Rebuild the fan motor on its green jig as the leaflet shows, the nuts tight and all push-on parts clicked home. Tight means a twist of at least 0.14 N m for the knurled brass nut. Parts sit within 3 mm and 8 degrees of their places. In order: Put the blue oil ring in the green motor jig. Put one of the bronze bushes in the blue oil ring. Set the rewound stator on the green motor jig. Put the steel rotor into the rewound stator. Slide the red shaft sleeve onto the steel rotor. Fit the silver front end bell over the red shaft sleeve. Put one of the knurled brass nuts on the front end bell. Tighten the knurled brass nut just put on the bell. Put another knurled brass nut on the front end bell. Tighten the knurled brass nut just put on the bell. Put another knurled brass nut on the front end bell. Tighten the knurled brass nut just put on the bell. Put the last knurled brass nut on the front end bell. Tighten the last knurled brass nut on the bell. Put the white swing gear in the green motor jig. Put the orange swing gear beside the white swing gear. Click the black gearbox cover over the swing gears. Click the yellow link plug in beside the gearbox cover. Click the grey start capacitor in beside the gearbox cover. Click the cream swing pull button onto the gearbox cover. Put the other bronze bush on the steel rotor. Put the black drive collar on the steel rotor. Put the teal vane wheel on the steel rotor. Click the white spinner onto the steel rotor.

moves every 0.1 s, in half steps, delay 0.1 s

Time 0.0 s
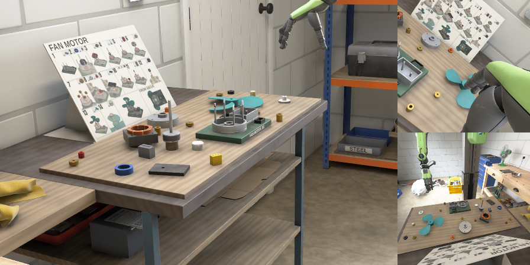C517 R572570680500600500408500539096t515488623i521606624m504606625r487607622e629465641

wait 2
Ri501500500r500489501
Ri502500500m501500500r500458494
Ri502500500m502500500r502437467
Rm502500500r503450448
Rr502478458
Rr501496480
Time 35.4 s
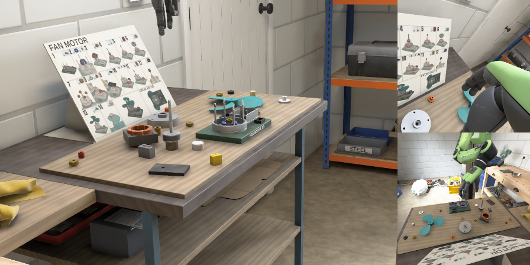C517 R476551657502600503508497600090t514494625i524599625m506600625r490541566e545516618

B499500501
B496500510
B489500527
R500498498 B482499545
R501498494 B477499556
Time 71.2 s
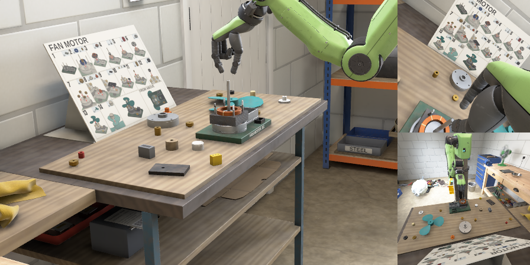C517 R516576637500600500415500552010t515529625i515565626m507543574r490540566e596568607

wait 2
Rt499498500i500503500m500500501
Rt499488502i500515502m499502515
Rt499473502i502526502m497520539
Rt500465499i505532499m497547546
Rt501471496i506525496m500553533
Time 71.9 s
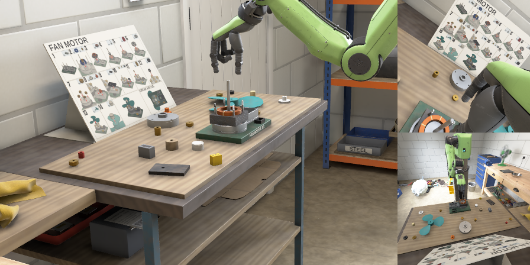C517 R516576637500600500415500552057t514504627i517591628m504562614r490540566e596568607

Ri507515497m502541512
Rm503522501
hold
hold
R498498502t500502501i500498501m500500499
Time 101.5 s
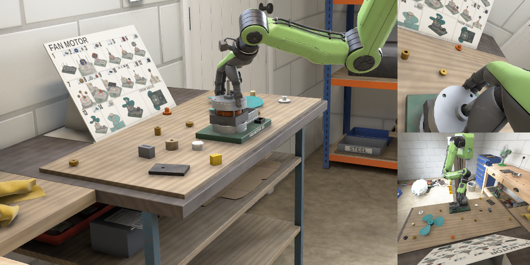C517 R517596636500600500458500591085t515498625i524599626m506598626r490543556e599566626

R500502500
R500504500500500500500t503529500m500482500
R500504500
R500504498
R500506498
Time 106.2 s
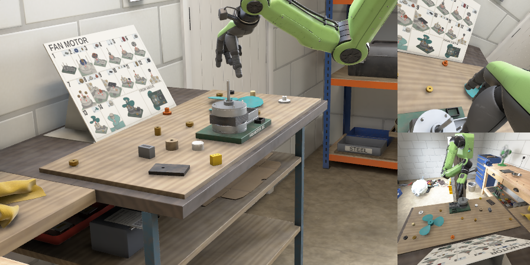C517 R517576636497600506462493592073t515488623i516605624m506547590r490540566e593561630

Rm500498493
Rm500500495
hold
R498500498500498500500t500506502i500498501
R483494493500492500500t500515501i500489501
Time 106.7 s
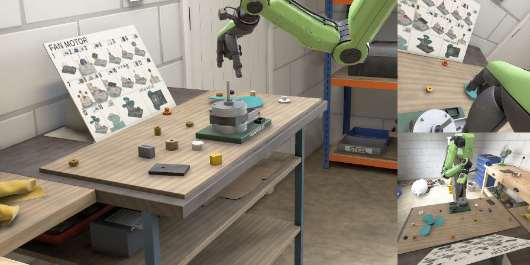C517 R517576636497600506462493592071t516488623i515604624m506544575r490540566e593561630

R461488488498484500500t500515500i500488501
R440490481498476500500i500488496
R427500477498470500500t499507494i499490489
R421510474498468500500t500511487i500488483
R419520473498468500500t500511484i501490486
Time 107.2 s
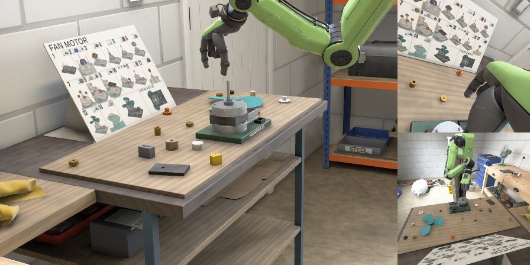C517 R506574633497600504447495584044t516505623i515586621m506544575r490540566e585562625

R421538474498468500500t501510488i502491493
R425556476498470500500t500504494i500497498
R429568477498472500500t500502498i500497500
R431570477498472500500t500501499
R431570477500474500500t501505499i501495499m500500498r500500499
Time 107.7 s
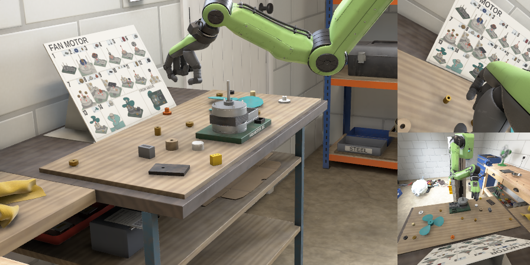C517 R486586627498600501425498566026t516518607i516574608m506544575r490540566e575564613

R433568477500476500500t500501500i500499500m500499500r499500500
R442560481500480500500t500504500i500496499m500500499r500500499
R452552484500486500500t500500501i500502500m500500501r500500501
R467544489500490500500
R481538493500492500500t500499500
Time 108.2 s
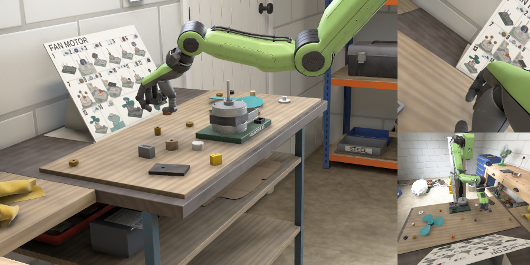C517 R470602621500600500414500550019t516522606i517570607m506544574r490540565e565562604

R492524497
hold
hold
hold
R500500502 B501500492
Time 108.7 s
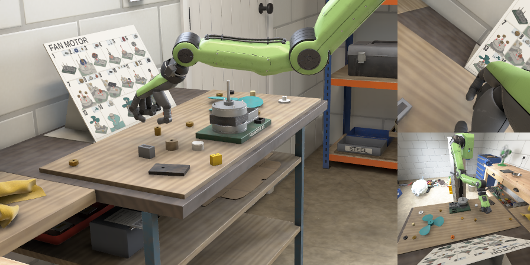C517 R467607620500600500412500547022t516521606i517572607m506544574r490540566e563561602

B503500477
B505500458
R502502502 B506500444
B507500436
R502500502 B508500435
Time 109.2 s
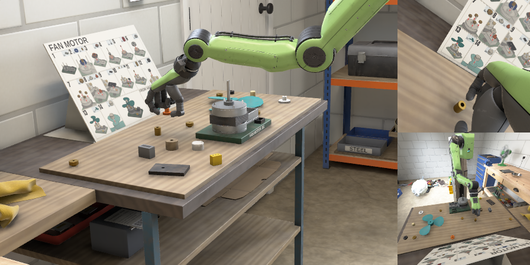C517 R479608645500600500420500560022t516521606i517572607m506544574r490540566e571561612

B507500441
B506500453
R500500498 B504500470
R499498496
hold
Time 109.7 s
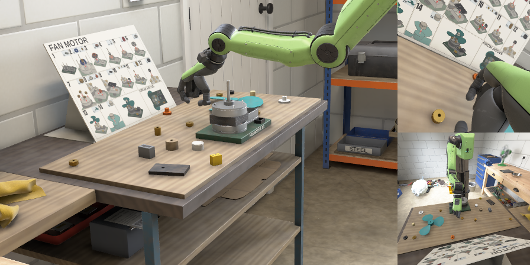C517 R494608666500600500430500571022t516521606i517572607m506544574r490540566e580561620

R498498498
hold
hold
hold
hold
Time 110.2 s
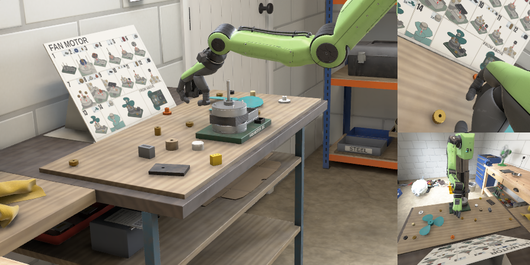C517 R493608665500600500429500571022t516521606i517572607m506544574r490540566e580561620

R492524489500494500500
R483548481500490500500
R483556481500488500500
R488552486500490500500
R495540491
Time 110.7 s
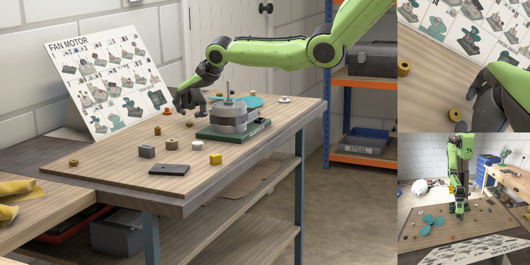C517 R490618662500600500424500565022t516521606i517572607m506544574r490540566e576561617

R500528498
R500514500
hold
hold
hold
Rt501505500i500496501
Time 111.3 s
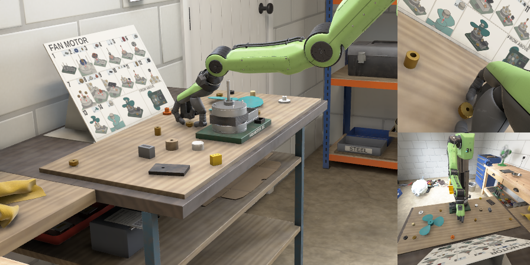C517 R490622661500600500424500565022t516521606i517572607m506544574r490540566e576560617

hold
Ri501495500
Ri500495500
Rt500501500i500495500
Rt500502500i500495500
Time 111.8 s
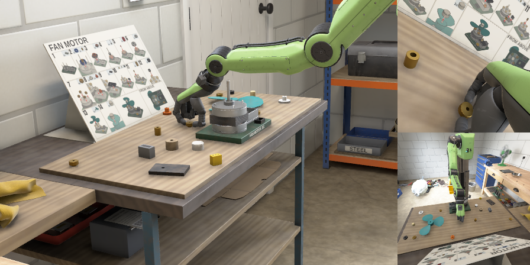C517 R490622661500600500424500565013t517526606i517566608m506544574r490540566e576560617

Rt500503500i501495500
Rt500503500i501494500
Rt500504500i500499500
Rt500501499i500498498r500500499
Rt501503498i501496497m500500497r500500497
Rt501504498i501494497
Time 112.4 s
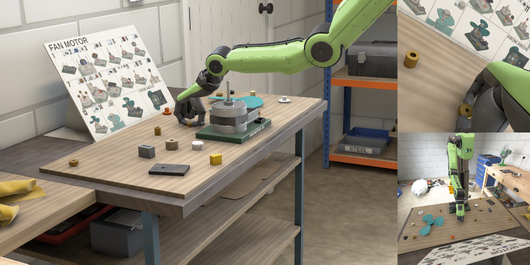C517 R490622661500600500424500565009t517529607i518562608m506544574r490540566e576560617

Rm500500497r500500497
Rt500504498i501493497m500500497r500500497
Rm500500497r500500497
Rm500500497r500500497
Rm500500497r500501497
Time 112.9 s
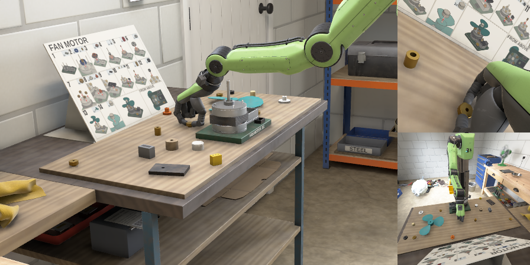C517 R490622661500600500424500565008t518530606i518562608m506544569r490540561e576560617

R500484500
R500458500502502500500m500500497r500501497
R500430500502504500500
R502408498500506500500m500500497r500501498
R509400493500506500500
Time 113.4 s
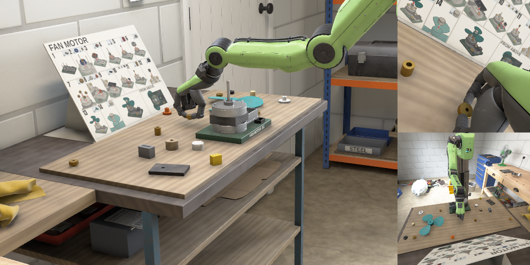C517 R490611661499600500425499566008t518530606i518562608m506544565r490542557e578561618

R520400487500508500500
R538408476500508498500t499504498m500501499r500501500
R556418466500508498500
R569430460500508498500
R571434456498508500500
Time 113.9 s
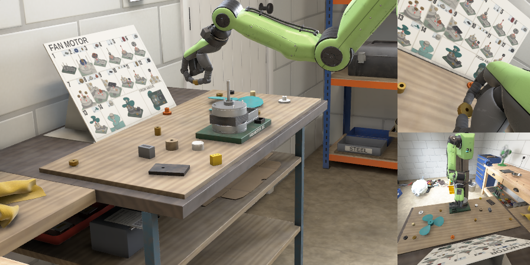C517 R500587656499600501430499571008t518530606i518562608m506545563r490543556e586565620

R574440453498508498500
R578450451498508498500
R576466453
R569484458498504498500
R556500466
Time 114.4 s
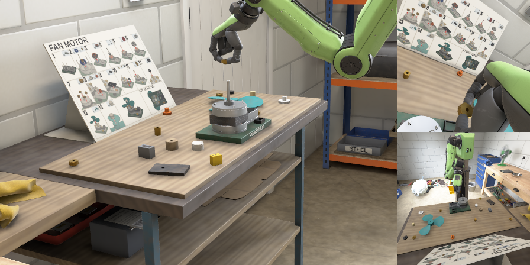C517 R518575645499600501434499575008t518530606i518562608m506545562r490543556e595569620

R538516478
R520518487
R507510495500498500500
R500504498
hold
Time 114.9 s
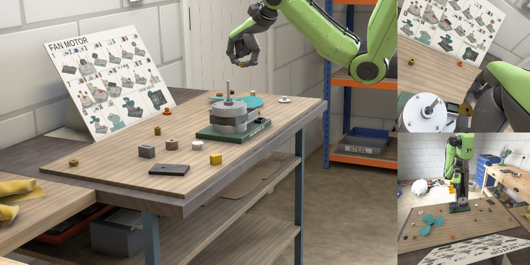C517 R527577640500600500435499576008t518530606i518562608m506545562r490543556e603572619

hold
hold
R498522500500498500500
R496548499500494500500
R496564499500492500500
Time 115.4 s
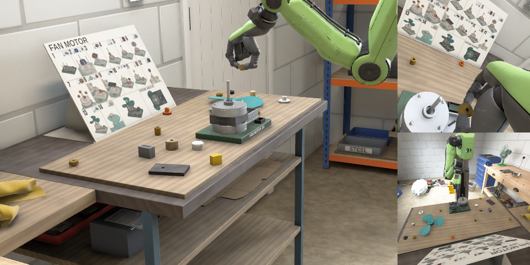C517 R526582640500600500433500574008t518530606i518562608m506545562r490543556e606573617

R498566500500492500500
R500560498500494500500
R500548498500496500500
R500534500500496502500
R500524500
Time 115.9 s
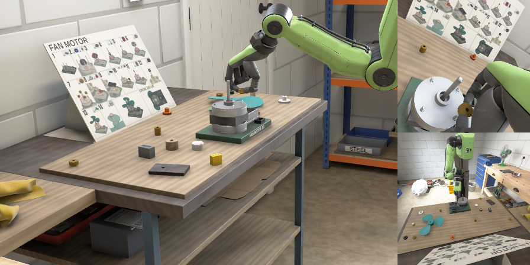C517 R526596640500600500429500570008t518530606i518562608m506545562r490543556e612575614

hold
R500502498
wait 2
R500500500
hold
R500504500
R500506500
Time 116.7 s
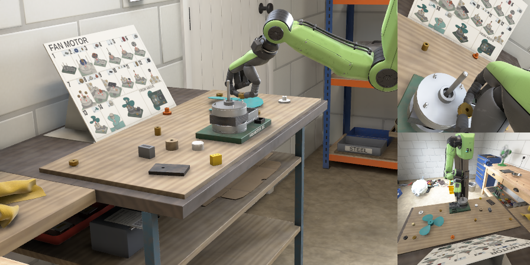C517 R526598640499600500429499570008t518530606i518562608m506545562r490543556e613575614

R500506500
R500506500500498500500
R500506498
R500508498
hold
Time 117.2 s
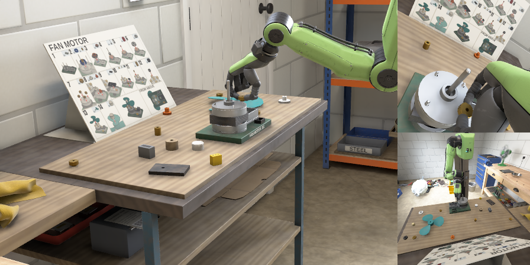C517 R526599639499600500428500569008t518530606i518562608m506545562r490543556e614576613

hold
R500500500
hold
Rt500504499i500496499m500500501
Rt500500499i500502500m500500502r500500502
Rt500497500i500505500r500499502
Rt497498500i503504500m500500503r500499503
Rt493499500i508501500
Rt489502500i511497500m500500502r500500502
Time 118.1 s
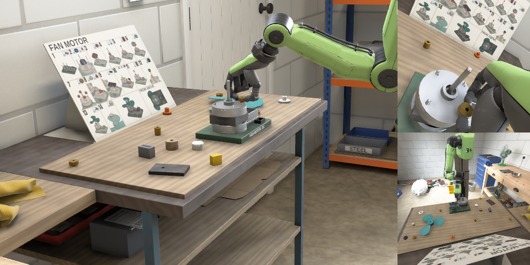C517 R526600640499600500428499569012t516528606i520567608m506545565r490542559e614576613

Rt489503500i509496500m500500502
Rt494504500i504495500r500500501
Rt500505500i499494499r500500501
Rt504507499i496493498
Rt506506499i496494498m500500501r500500501
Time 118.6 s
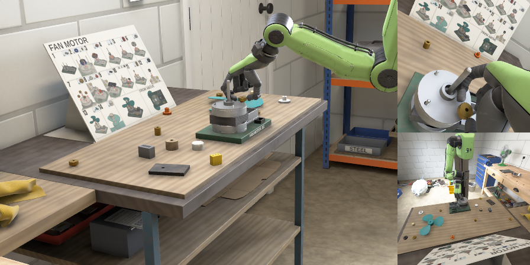C517 R526600640499600500428499569004t505533607i529559608m506545568r490542561e614576613

hold
Rt505504498i497497498
Rt506503498i496497498
Rt507503498i495497498
Rt508503498i495497498
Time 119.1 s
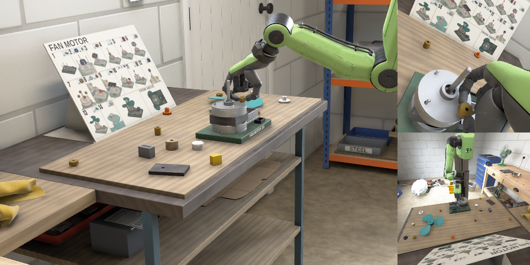C517 R526600639499600500428499569004t509533607i524561608m506545569r490542561e614576613

Rt508503498i495497498r500500501
Rt508503498i496496498
Rt507504497
Rt504499499i498499500
Rt503498499i499502500m500500501
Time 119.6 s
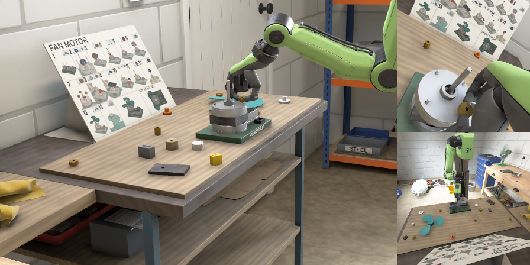C517 R526600639499600500428499569007t517531607i518563609m506545569r490542562e614576613

Rt502497499i499504500
Rt500498499i501504499
Rt494499500i505502500
Rt489501500i510498500
Rt487502500i512495500
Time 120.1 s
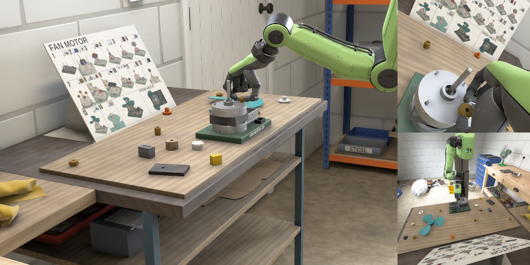C517 R526600639499600500428499569013t516528606i521567609m506545570r490542562e614576613

Rt491504500i508495500
Rt497505500i502494499
Rt503507499i497493498
Rt505507499i495493498
Rt505505499
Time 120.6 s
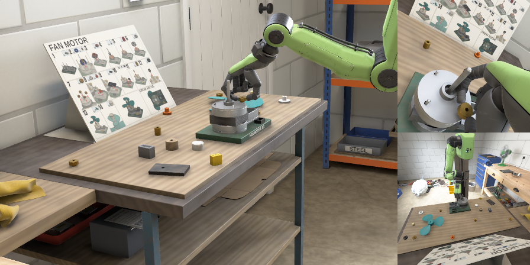C517 R526600639499600500428499569003t506534607i528558608m506545570r490542562e614576613

Rt505504499i496497499
Rt506503498i496497498
Rt507503498i496497498
Rt507503497i495497497
R500502502500500498500t508503497i495496497
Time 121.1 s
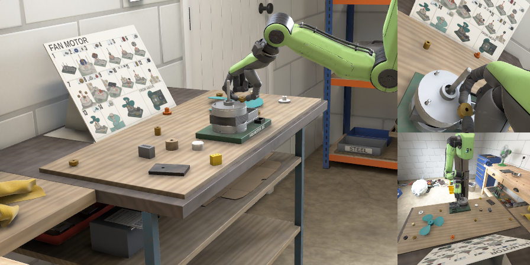C517 R526599639499600500428499569005t510533608i525561609m506545570r490542562e614576613

Rt508504497i495495497
hold
Rt504504498i498494498
R498500500t502499499i499501500
Rt501497499i499504500
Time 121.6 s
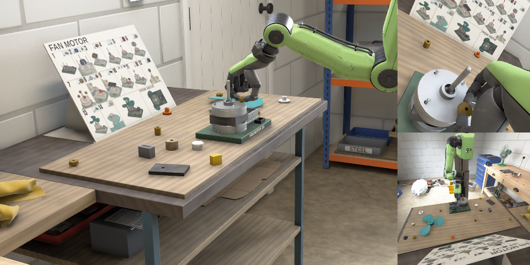C517 R526600640500600500428500569008t519531607i518563609m506545570r490542562e614576613

hold
Rt497498500i503503500
Rt491500500i508500500
Rt487502500i512497499
Rt488503500i510495500
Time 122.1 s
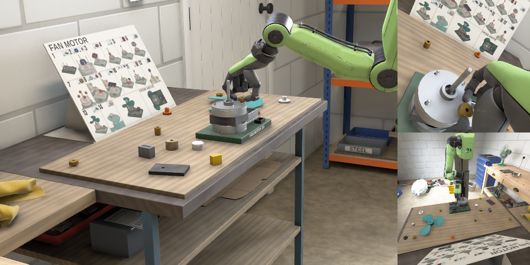C517 R526600639500600500428500569012t511529606i526566609m506545570r490542562e613576613

Rt495504500i504494499
Rt501506499i498493499
Rt505508499i496493499
Rt505506499i496495499
Rt505504499
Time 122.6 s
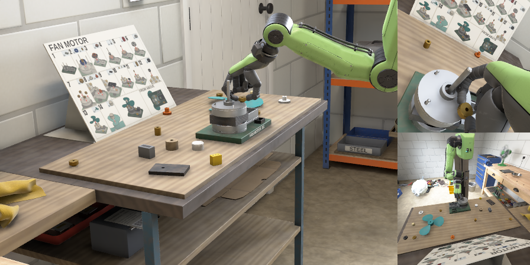C517 R526600639500600500428500569002t506534607i528559608m506545570r490542562e613576613

Rt505503498i496497498
Rt506503498i496497498
Rt507503498i495497498
Rt508502498i495497498
Rt508503498i495496498
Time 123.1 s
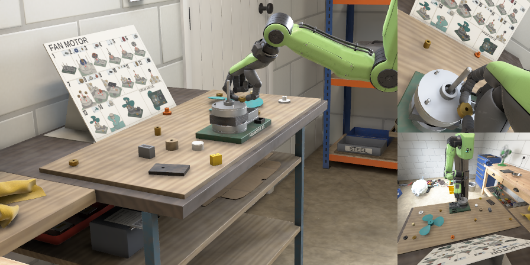C517 R526600639500600500428500569005t511533607i523562609m506545570r490542562e614576613

Rt508503497i496495497
Rt507504497
Rt504498499i499500499
Rt502498499i499503499
Rt501497499i499504500
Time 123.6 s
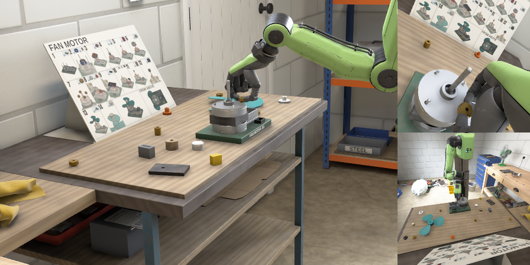C517 R526600639500600500428500569009t519530607i518564608m506545570r490542562e614576613

Rt498498500i501503500
Rt493499500i506501500
Rt488501500i511498500
Rt487503500i511495500
Rt492504500
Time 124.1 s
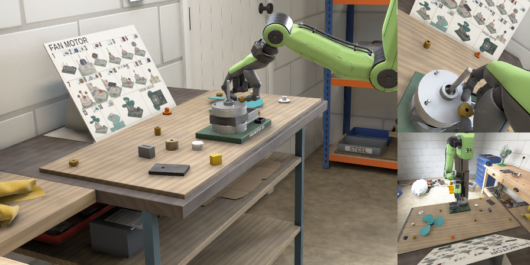C517 R526600639500600500428500569011t510529606i526566608m506545570r490542562e613576613

Rt499506500i501494499
Rt504507499i497493498
Rt505507498i496493498
Rt505504499
Rt505503499i496497499
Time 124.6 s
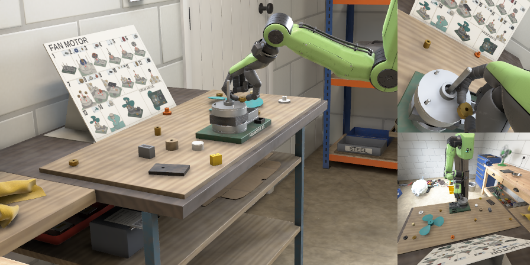C517 R526600639500600500428500569002t506534607i528558608m506545570r490542562e614576613

Rt506503499i495497499
Rt507503498i495498498
Rt508503498i495497498
Rt508503497i495496497
Rt507503497i495495497
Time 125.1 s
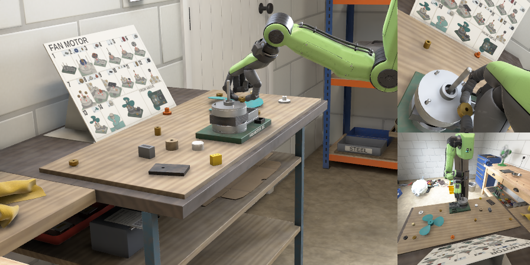C517 R526599639500600500428500569006t512532608i523562609m506545570r490542562e614576613

Rt506504497
Ri499494498
Rt502498499i499501500
Rt502497499i499504500
Rt501497500i500504500
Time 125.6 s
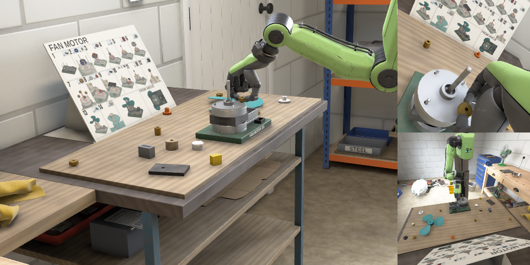C517 R526600640500600500428500569009t518530607i518564609m506545570r490542562e614576613

Rt496499500i504502500
Rt490501500i509499500
Rt487502500i512496500
Rt490503500i509495499
Rt496505500i503495499
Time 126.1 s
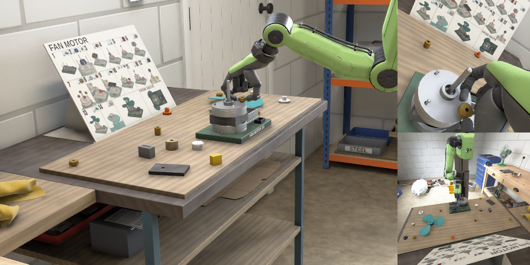C517 R526600639500600500428500569009t506530606i530563608m506545570r490542562e613576613

Rt502507499i498494498
Rt505508499i496493499
Rt505505499i496495499
Rt505504499
Rt505503498i496497498
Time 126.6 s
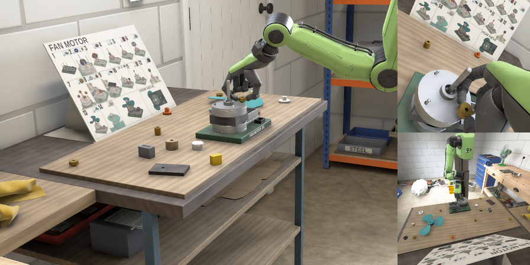C517 R526599639500600500428500569003t507534607i528559608m506545570r490542562e614576613

Rt506503498i495497498
Rt507503498i495497498
Rt508503497i495496497
Rt507503497i495495497
Rt507504497
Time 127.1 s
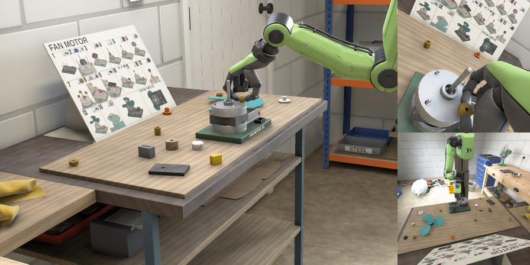C517 R526599639500600500428500569007t514532607i522563609m506545570r490542562e614576613

hold
Rt503499499i499500499
Rt502498499i499503500
Rt501497499i499504500
Rt498498500i502503500
